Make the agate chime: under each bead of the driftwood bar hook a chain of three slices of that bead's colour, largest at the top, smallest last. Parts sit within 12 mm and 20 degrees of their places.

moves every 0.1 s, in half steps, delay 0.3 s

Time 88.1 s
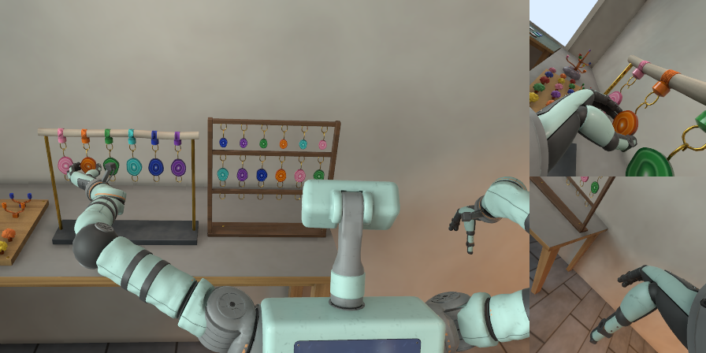C528 R631669506500600500492500600081t513490603i518589604m503590605e662633415 L380664569493501600600500507043t513489605i518433605m503433606e421651457

L503496487
L501496484t500499500
L503496479
L507496474
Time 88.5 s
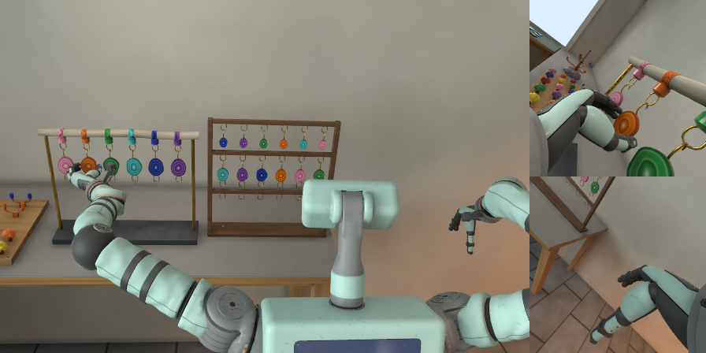C528 R631669506500600500492500600081t513490603i518589604m503590605e662633415 L380664568493501600600499507044t513490605i518433605m503433606e421651456

L514496471
L526496472
L545498478
L567498487
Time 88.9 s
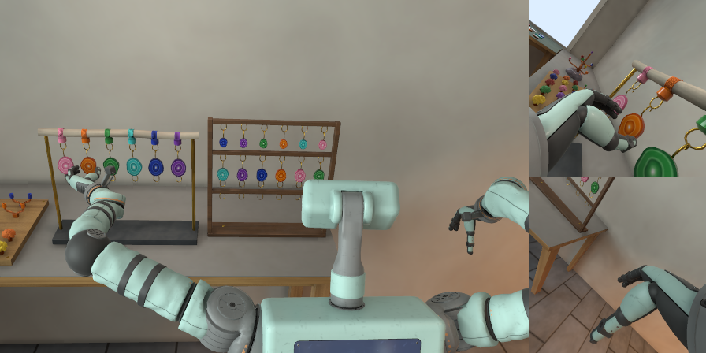C528 R631669506500600500492500600081t513490603i518589604m503590605e662633415 L381664563493501600600500507044t513489605i518433605m503433606e420651451

L585500496
L597500502e508490521
L600500504e512484530
L601502506
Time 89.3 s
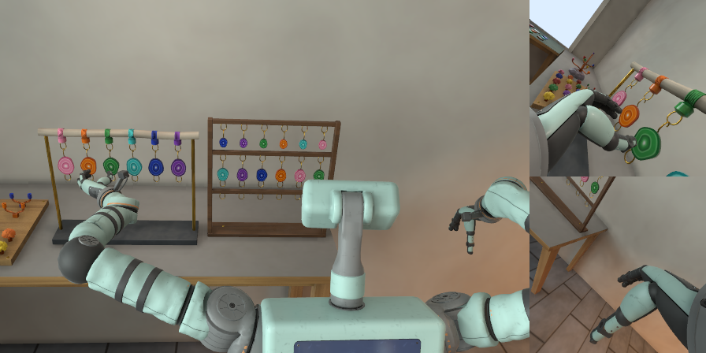C528 R631669506500600500492500600081t513490603i518589604m503590605e662633415 L393665559493501600600499507044t513489605i518433605m503433606e418652446

L601502506
L599502507
L599502507503500501500
L599500507e532482560
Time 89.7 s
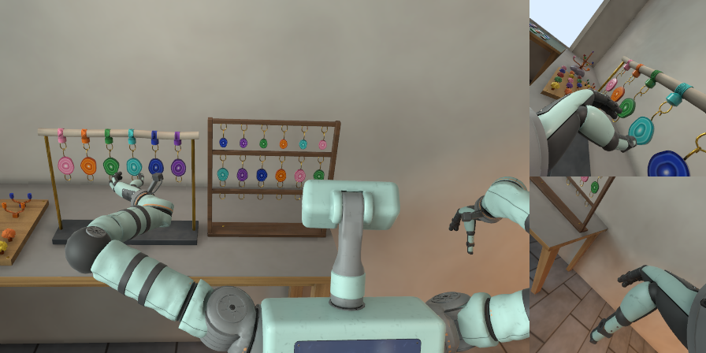C528 R631669506500600500492500600081t513490603i518589604m503590605e662633415 L415666560493501600600499507044t513489605i518433605m503433606e420649451

L599500507e537480562
L598500505e539486561
L598502505e545490565
L598502505e553492567
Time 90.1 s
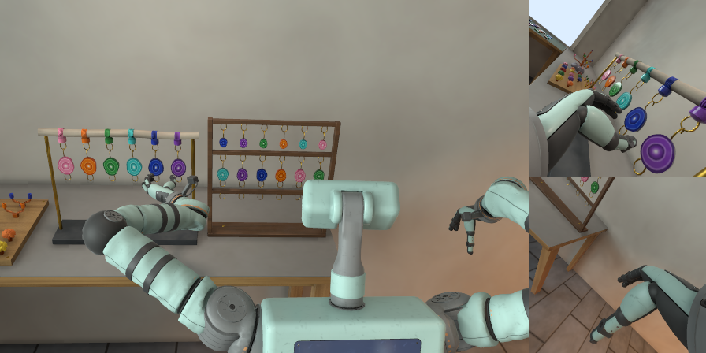C528 R631669506500600500492500600081t513490603i518589604m503590605e662633415 L437667562493500600600500507044t513489605i518433605m503433606e425646462

L598500505
L597502506
L597502506
L593502508
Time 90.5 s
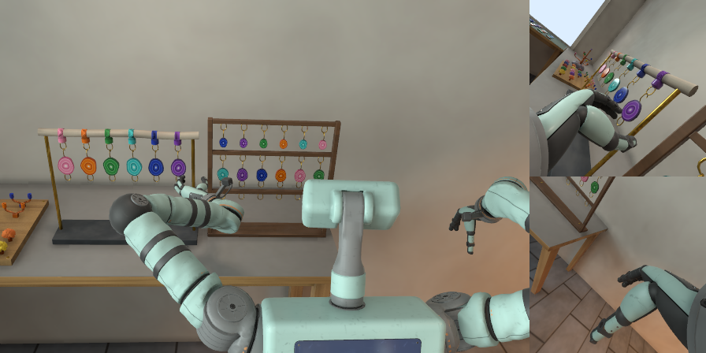C528 R631669506500600500492500600081t513490603i518589604m503590605e662633415 L459668563492500600600500508044t513489605i518433605m503433606e435643475

L586502511e571498550
L571500514
L555498517
L536500518
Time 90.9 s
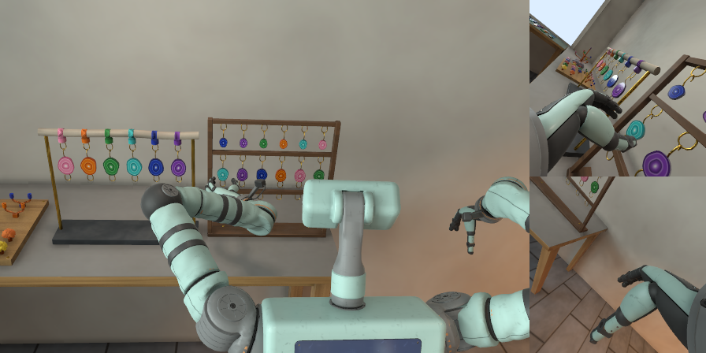C528 R631669506500600500492500600081t513490603i518589604m503590605e662633415 L480669566492500600600500508044t513489605i518433605m503433606e449643488

L518498518
L507498519
L500496518
L497496517
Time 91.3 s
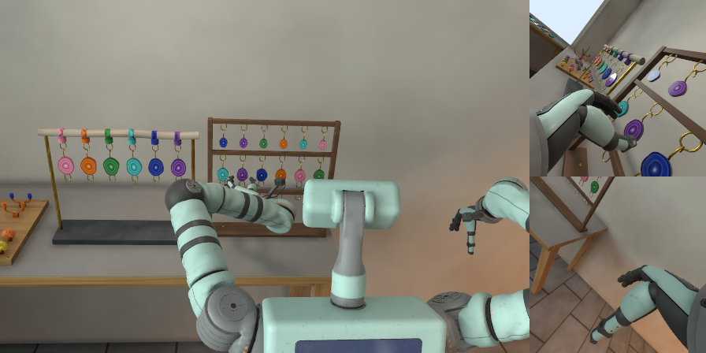C528 R631669506500600500492500600081t513490603i518589604m503590605e662633415 L492669570492500600600500508044t513489605i518433605m503433606e461643495

L496498515
L496498511
L497496508
L497496504
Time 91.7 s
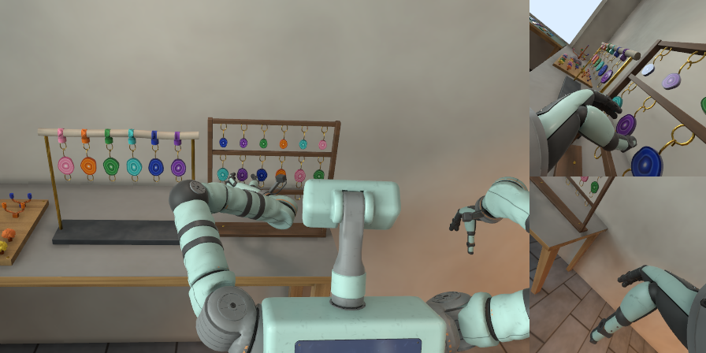C528 R631669506500600500492500600081t513490603i518589604m503590605e662633415 L492669575492500600600500508044t513489605i518433605m503433606e463645497

hold
hold
hold
L499498498
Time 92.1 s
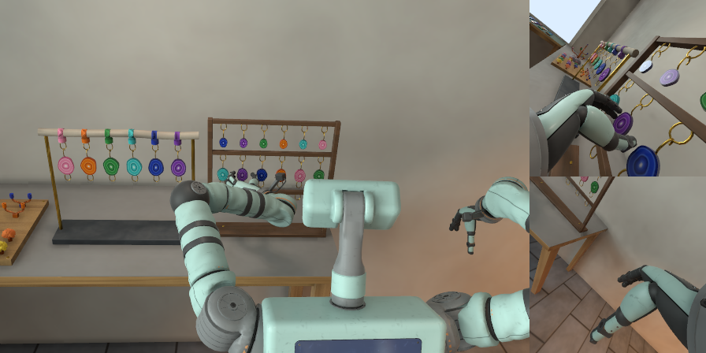C528 R631669506500600500492500600081t513490603i518589604m503590605e662633414 L492669577493500600600500507044t513489605i518433605m503433606e463645497

Lt500497500i500502501m500503500
Lt500495500i500505501m500506500
Lt500495500i500505500
L496496497t500495500i500506500m500506500
Lt500495500i500506500m500506500
Lt500495500i500506500m500506500
Lt500501500i500507500m500501500
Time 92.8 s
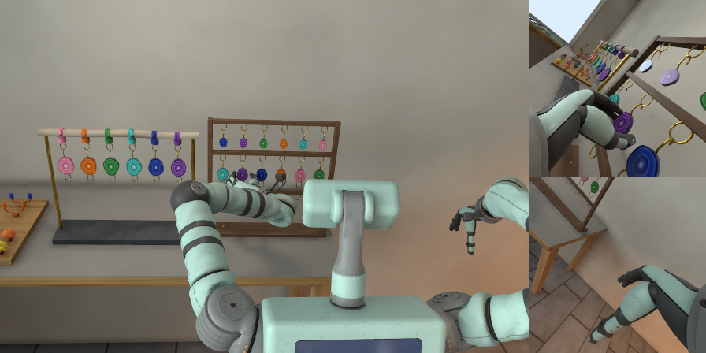C528 R631669506500600500492500600081t513490603i518589604m503590605e662633415 L492669577493500600600500507036t513485605i518437606m503437606e463645497

L498490496t500497499i500503499m500502499
L498484496t500491498i500505498m500503498
L499484494t501484497i500506498m500505498
L500484491500500500500t501484497i500508498
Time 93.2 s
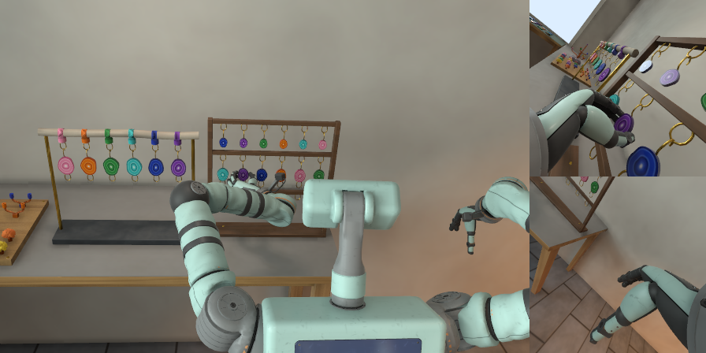C528 R631669506500600500492500600081t513490603i518589604m503590605e662633415 L491669577493500600600500507029t513484605i518442606m503441606e463645497

L500488487m500505499
L500494482
L500496478m500506498
L499498476i499509498
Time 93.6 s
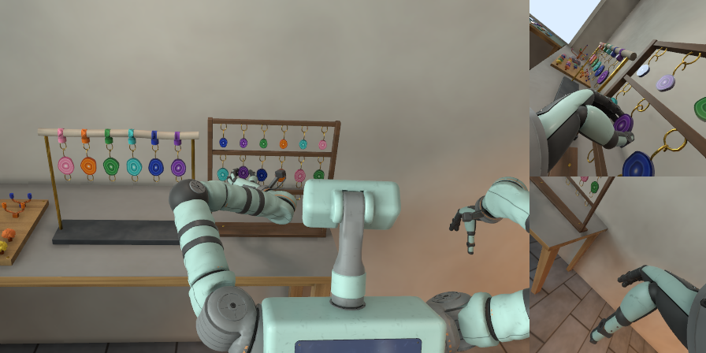C528 R631669506500600500492500600081t513490603i518589604m503590605e662633415 L492667576493500600600500507027t513482605i518443605m503442605e463644496

L494500474
L486502471
L473508473
L457514476
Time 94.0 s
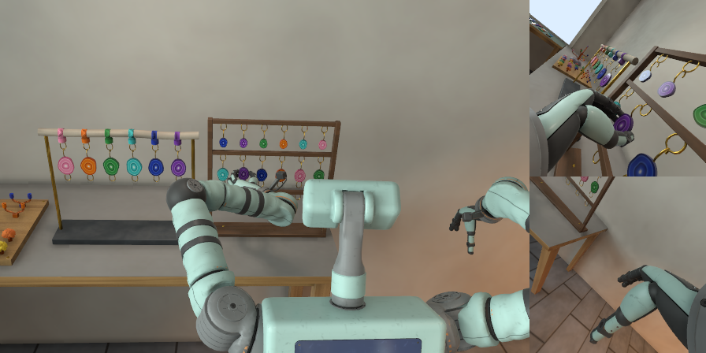C528 R631669506500600500492500600081t513490603i518589604m503590605e662633415 L492666572493500600600500507027t513482605i518443605m503442605e461643495

L438522482
L421528485
L416528488
L417528490
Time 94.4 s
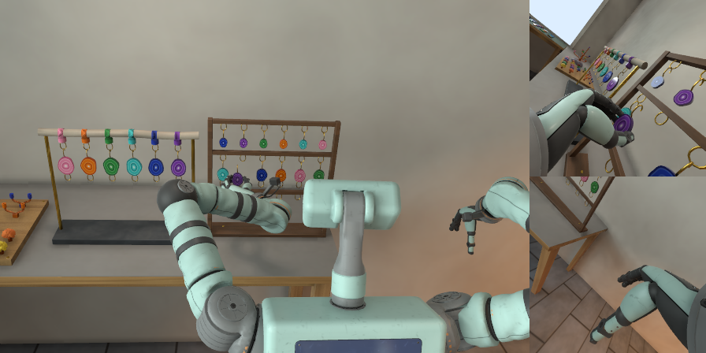C528 R631669506500600500492500600081t513490603i518589604m503590605e662633415 L486668567493500600600500507027t513482605i517443605m503442605e455643492

L418528491e457510468
L419530493
L424526495
L431524500
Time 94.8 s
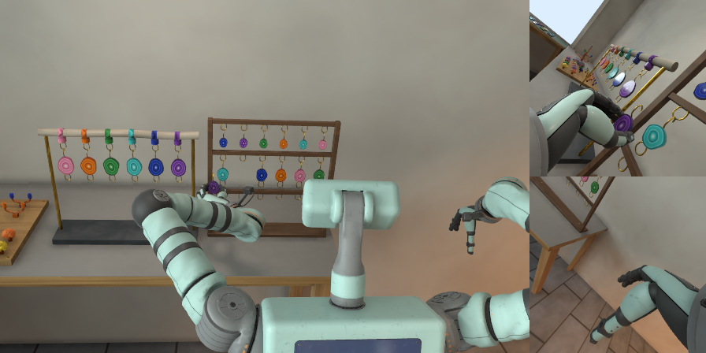C528 R631669506500600500492500600081t513490603i518589604m503590605e662633415 L468675565493500600600500507027t513482605i517443605m503442605e443646485

L444518508
L458512510
L475506512
L487502515
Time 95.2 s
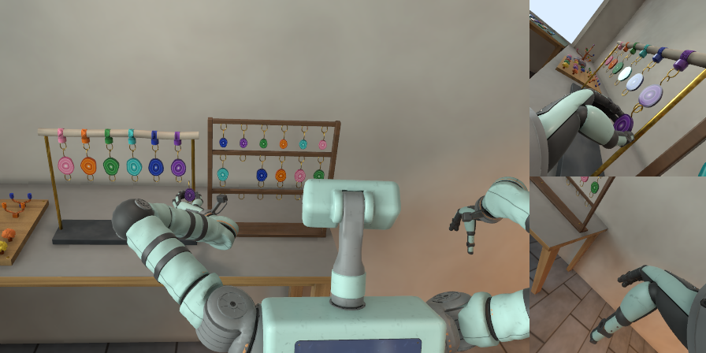C528 R631669506500600500492500600081t513490603i518589604m503590605e662632415 L452682564493500600600500507027t513482605i517443605m503442605e435649478

L495498509
hold
hold
hold
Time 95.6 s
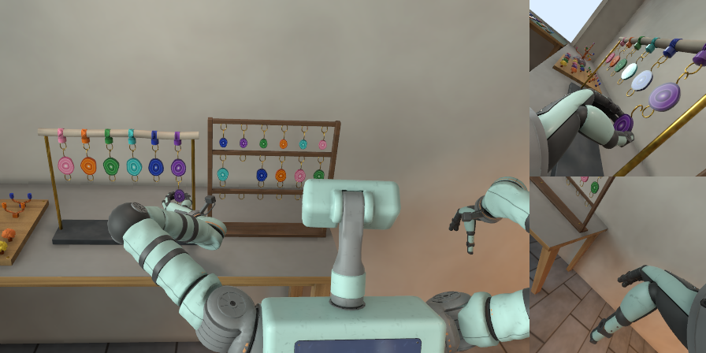C528 R631669506500600500492500600081t513490603i518589604m503590605e662632415 L445684568493500600600500507027t513482605i517443605m503442605e433650477

hold
L498498505
L496498515
L497496517
L498496514
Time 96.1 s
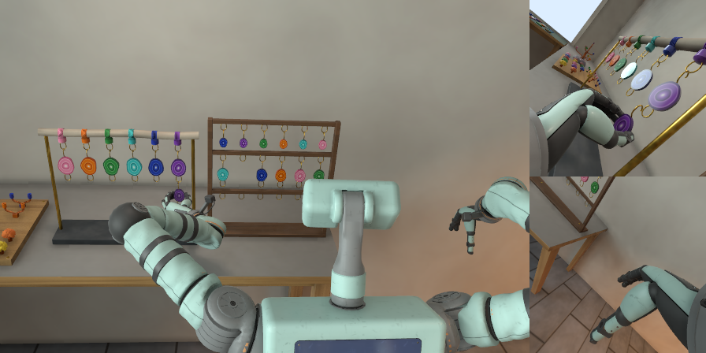C528 R631669506500600500492500600081t513490603i518589604m503590605e662632415 L445684568493500600600500507027t513482605i517443605m503442605e434650477

L499498512
L500500509
L499506503
L499510498
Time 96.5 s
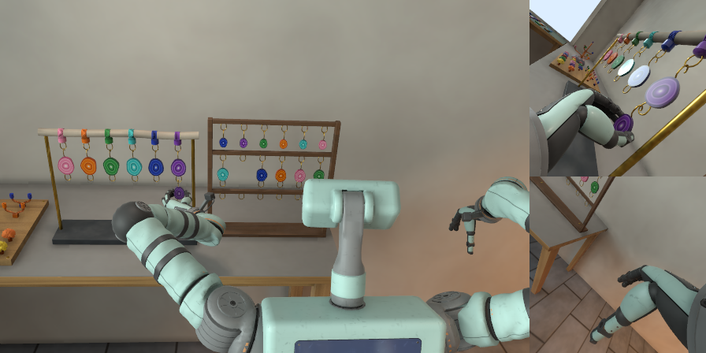C528 R631669506500600500492500600081t513490603i518589604m503590605e662632415 L444685572493500600600500507027t513482605i517443605m503442605e435651479

L499510498
L499506498
hold
Lt500485497m501505499
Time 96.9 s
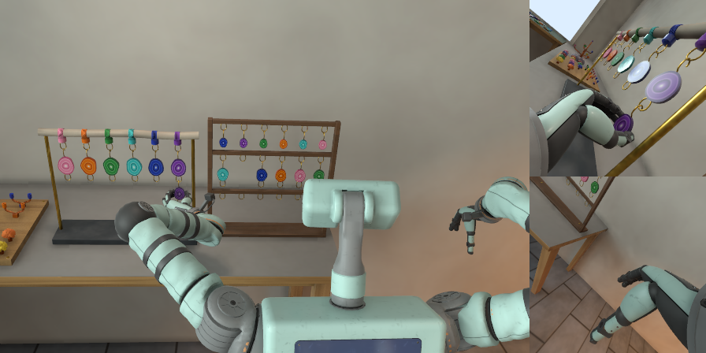C528 R631669506500600500492500600081t513490603i518589604m503590605e662632415 L444686574493500600600500507027t513482605i517443605m503442605e436652481

hold
hold
hold
hold
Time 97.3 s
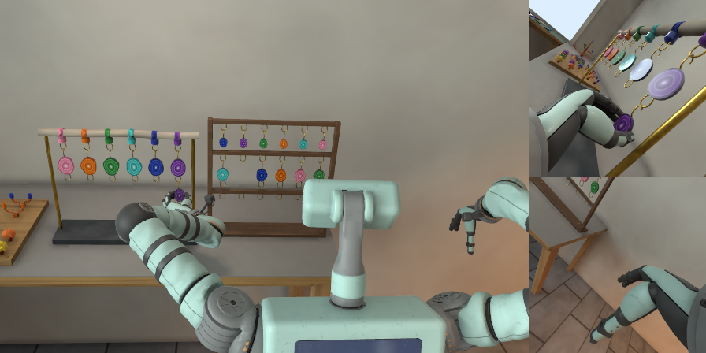C528 R631669506500600500492500600081t513490603i518589604m503590605e662632415 L444687574493500600600500507027t513482605i518443606m503442605e436652481

L499498498
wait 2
Lt500489497i500507498m500504498
L498498496t500496499i500502499m500502499
Lt500501500i500499500m500499500
Lt500501500i500499500m500498500
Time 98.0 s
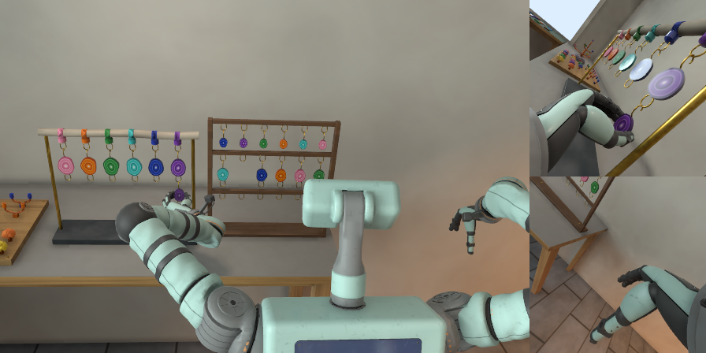C528 R631669506500600500492500600081t513490603i518589604m503590605e662632415 L444687574493500600600500507027t513482605i518443606m504442606e436652481

Lt500501500i500498500m500498500
Lt500502500i500498500m500497500
Lt500505500i500493500m500494500
hold
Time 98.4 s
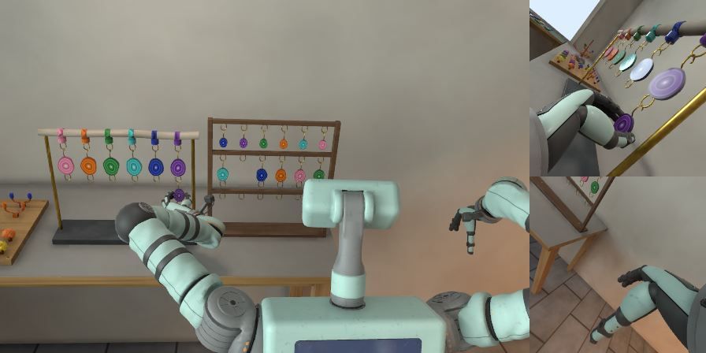C528 R631669506500600500492500600081t513490603i518589604m503590605e662632415 L444688573493500600600500507031t513484605i518441606m504440606e436652481

Lt500502500
hold
hold
L500496496t500499500
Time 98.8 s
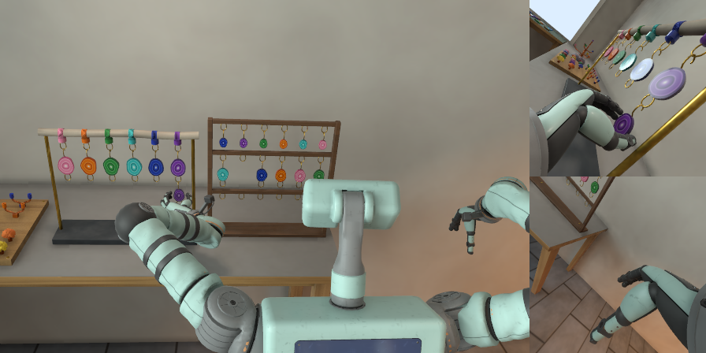C528 R631669506500600500492500600081t513490603i518589604m503590605e662632415 L444688574493500600600500507041t513488605i518435606m504435606e436652481

L501496493
L500496491
L500496487
L502498481
L502496477e496496495
L508496471e497492490
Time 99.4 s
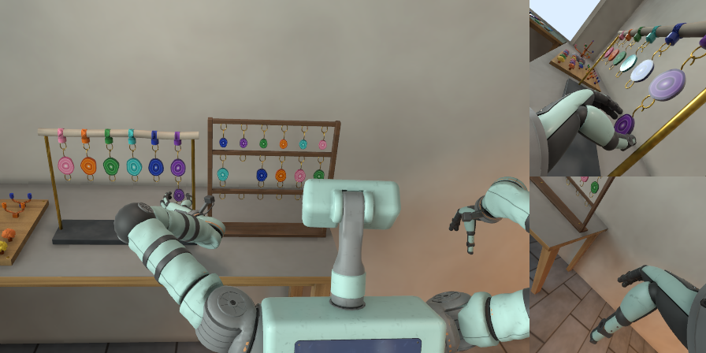C528 R631669506500600500492500600081t513490603i518589604m503590605e662632415 L444688573493500600600500507041t513487605i518434606m504434606e435652480

L517492467
L531488473
L549484482
L569478491
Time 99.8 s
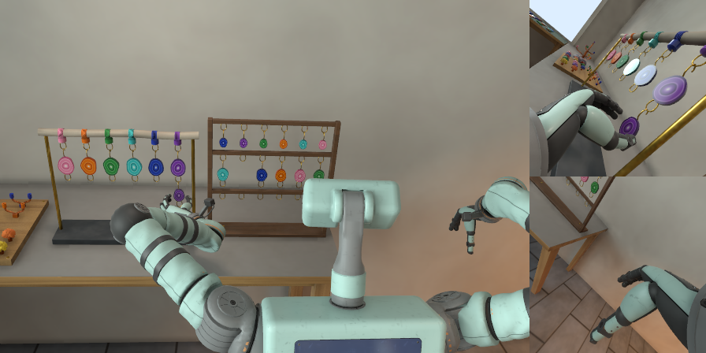C528 R631669506500600500492500600081t513490603i518589604m503590605e662632415 L445687568493500600600500507041t513487605i518434606m504434606e434651478

L586472498
L590470502500500500500e552488546
L591470504
L589470505
